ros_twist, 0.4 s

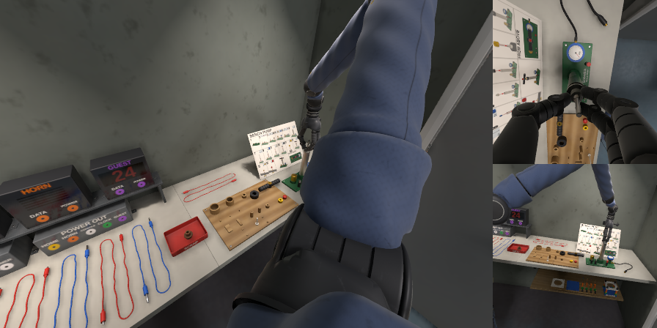R 292 -1025 224, -3 3 -100, -93 37 4, 10, tips 0 -17 177, 15 19 178, -15 12 177. Base. Head -57 33. Camera 100 -85 700, 45 -70 -55, -84 -54 0

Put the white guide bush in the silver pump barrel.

twist: {linear: {x: -0.009, y: -0.009, z: -0.003}, angular: {x: 0.00, y: 0.00, z: 0.00}}
gripper: {position: 0.000}
thumb: {thumb_x: 0.000, thumb_y: 0.005, thumb_z: -0.001}
index: {index_x: 0.000, index_y: -0.008, index_z: -0.003}
middle: {middle_x: 0.000, middle_y: -0.004, middle_z: -0.002}
cmd_vel: {linear: {x: 0.000, y: 0.000}, angular: {z: 0.000}}
head: {pan: 0.00, tilt: 0.00}
